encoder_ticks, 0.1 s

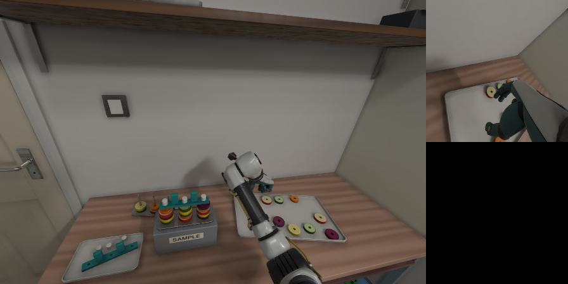R joints 33 31 91 -8 -110 67, 479 -516 109, 0 1 -100, 11 -99 -1, 54, tips 15 12 124, 24 82 126, 6 81 125, -10 41 66, -22 40 59. Torso joints 292. Base. Camera 111 -53 622, 76 -48 -44, -52 -86 4
2425,2400,3084,1959,795,2810,54,15,12,124,24,82,126,6,81,125,-10,41,66,-22,40,59,292,0,0,2048

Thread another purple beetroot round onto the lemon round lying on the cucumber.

2298,2503,3149,2076,798,2940,54,15,12,124,24,82,126,7,81,125,-10,41,66,-21,40,59,292,0,0,2048
